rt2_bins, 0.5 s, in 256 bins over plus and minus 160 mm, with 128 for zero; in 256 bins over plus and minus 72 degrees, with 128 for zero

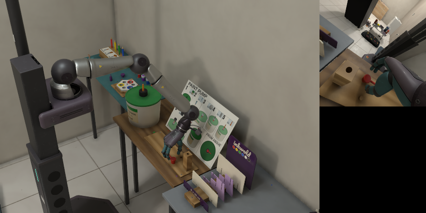R 454 -287 62, 0 0 -100, -100 5 0, 47, tips 15 16 124, 24 77 126, 6 77 125, -10 40 66, -22 39 60. Base. Camera -455 -1517 1439, 46 68 -58, 83 -56 0

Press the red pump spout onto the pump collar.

0 128 128 117 128 128 128 152 128 129 128 128 127 128 128 127 128 128 128 129 129 128 128 128 128 128
